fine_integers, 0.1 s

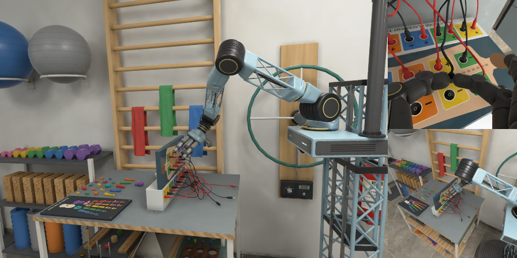R 744 -126 1041, 58 32 -75, 4 91 42, 4, tips 0 -16 159, 30 91 178, 0 11 161, -30 92 178. Camera 542 1211 1394, 10 -98 -15, -99 -10 -4
74407,-12559,104091,2196,24790,5323,371,0,-1594,15878,3034,9115,17760,0,1107,16083,-3034,9230,17750

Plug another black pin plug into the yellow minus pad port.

75263,-13401,105024,2258,23968,5179,0,0,-601,15213,3034,9288,17707,0,-220,15264,-3034,9317,17638
